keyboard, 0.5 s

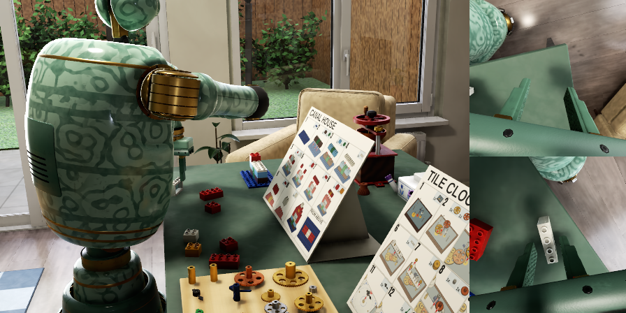R -200 506 1575, 0 100 0, -96 0 28, 33. L -243 429 1803, -1 100 0, 30 0 95, 48. Base. Camera 560, -1 27 96, 100 4 0

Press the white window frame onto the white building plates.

R> f18
